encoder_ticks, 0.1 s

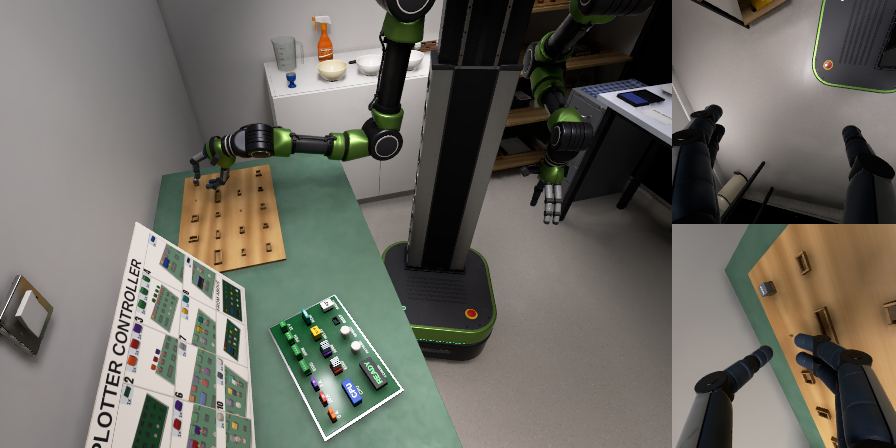R joints 68 0 105 -39 -34 -139, 225 -766 932, 4 -62 -79, 3 79 -62, 24, tips 0 -21 145, 12 20 146, -12 20 147. L joints 0 -52 138 0 -105 -1, 163 221 832, 37 0 -93, -93 0 -37, 126, tips 0 75 145, 12 -74 147, -12 -74 147. Torso joints 644. Base. Camera 1067 -228 1594, -71 -13 -69, -14 99 -4
2826,2048,3245,1605,1659,467,24,0,-21,145,12,20,146,-12,20,147,2053,1457,3623,2047,854,2042,126,0,75,145,12,-74,147,-12,-74,147,644,0,0,2048

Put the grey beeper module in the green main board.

2938,2270,3085,1875,1365,248,24,0,-20,145,12,20,146,-12,20,147,2049,1457,3623,2047,855,2046,126,0,75,145,12,-74,147,-12,-74,147,644,0,0,2048
